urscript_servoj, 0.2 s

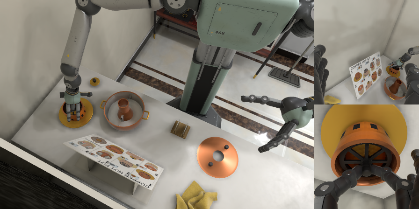R joints 24 82 -69 76 -34 -11 54, 361 -701 87, 16 -25 -96, 88 47 2, 9, tips 0 -14 144, 23 79 145, 0 12 146, -23 79 145. L joints 60 74 -51 135 -23 5 -172, 497 70 614, 43 -88 -18, -88 -46 13, 126, tips 0 76 145, 23 -74 147, 0 -74 147, -23 -74 147. Torso joints 935. Base. Camera 805 -170 1210, -45 -7 -89, -22 98 3
servoj([0.4244, 1.4265, -1.1966, 1.3256, -0.6019, -0.1932, 0.9500]) # right
rq_move(237) # right
set_thumb([0.000, -0.014, 0.144]) # right
set_index([0.023, 0.079, 0.145]) # right
set_middle([0.000, 0.012, 0.146]) # right
set_ring([-0.023, 0.079, 0.145]) # right
servoj([1.0487, 1.2839, -0.8882, 2.3605, -0.4020, 0.0957, -3.0045]) # left
rq_move(0) # left
set_thumb([0.000, 0.076, 0.145]) # left
set_index([0.023, -0.074, 0.147]) # left
set_middle([0.000, -0.074, 0.147]) # left
set_ring([-0.023, -0.074, 0.147]) # left
set_torso([0.935])
set_base([0.000, 0.000, 0.0000])

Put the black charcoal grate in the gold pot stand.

servoj([0.4201, 1.4171, -1.1987, 1.3142, -0.5929, -0.1930, 0.9457]) # right
rq_move(255) # right
set_thumb([0.000, 0.005, 0.134]) # right
set_middle([0.000, -0.019, 0.127]) # right
servoj([1.0479, 1.2856, -0.8881, 2.3613, -0.4005, 0.0962, -3.0048]) # left
